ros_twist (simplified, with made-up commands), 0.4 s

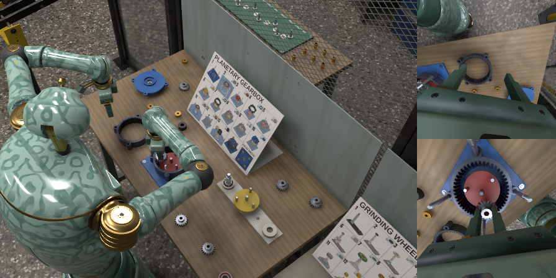R 406 69 95, 1 -1 -100, -67 -74 0, 23. L 369 341 172, 0 0 -100, 48 88 1, 84. Base. Camera -122 -803 1511, 40 45 -80, 75 -66 0

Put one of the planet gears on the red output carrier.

right_twist: {linear: {x: -0.001, y: 0.002, z: -0.038}, angular: {x: 0.00, y: 0.00, z: 0.00}}
right_gripper: {position: 0.012}
left_twist: {linear: {x: 0.000, y: 0.000, z: 0.000}, angular: {x: 0.00, y: 0.00, z: 0.00}}
left_gripper: {position: 0.084}
cmd_vel: {linear: {x: 0.000, y: 0.000}, angular: {z: 0.000}}
